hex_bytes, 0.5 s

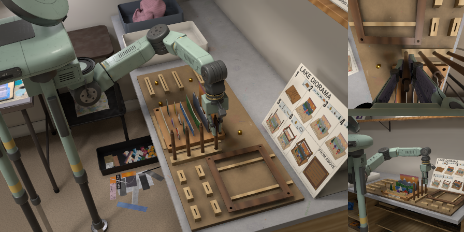R 68 989 1127, 0 100 0, -97 0 -26, 11. Base. Camera 1126, -6 63 77, 100 9 0

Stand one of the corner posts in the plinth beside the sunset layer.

6FE6D56557F17EA8CEFFF800800800
